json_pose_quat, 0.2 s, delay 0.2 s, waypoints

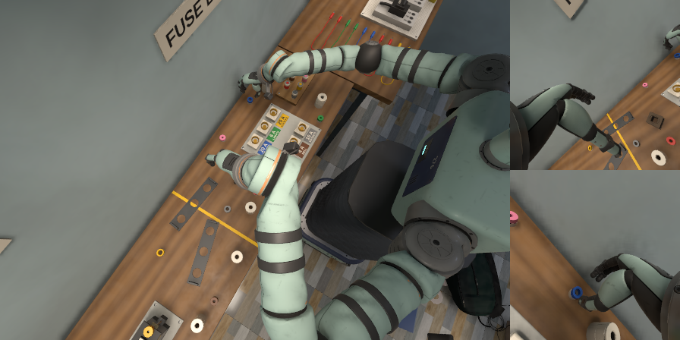R 652 -76 66, -1 0 -100, 100 8 -1, 39, tips 13 15 104, 18 66 105, 3 68 105. L 489 276 323, 0 0 -100, -100 0 0, 81, tips 13 10 103, 18 -89 104, 3 -90 105. Base. Camera 370 397 860, 14 -27 -95, -86 -51 2
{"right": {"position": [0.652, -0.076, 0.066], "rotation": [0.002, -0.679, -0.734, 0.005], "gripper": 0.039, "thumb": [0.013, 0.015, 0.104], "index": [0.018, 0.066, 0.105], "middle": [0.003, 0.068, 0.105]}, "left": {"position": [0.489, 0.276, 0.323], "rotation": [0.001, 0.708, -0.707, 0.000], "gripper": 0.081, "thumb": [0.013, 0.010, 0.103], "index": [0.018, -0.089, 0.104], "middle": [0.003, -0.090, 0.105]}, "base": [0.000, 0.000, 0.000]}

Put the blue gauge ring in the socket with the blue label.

{"right": {"position": [0.657, -0.076, 0.045], "rotation": [-0.004, -0.679, -0.734, -0.001], "gripper": 0.019, "thumb": [0.013, 0.024, 0.103], "index": [0.018, 0.058, 0.104], "middle": [0.004, 0.062, 0.105]}, "left": {"rotation": [0.001, 0.707, -0.707, 0.000]}}
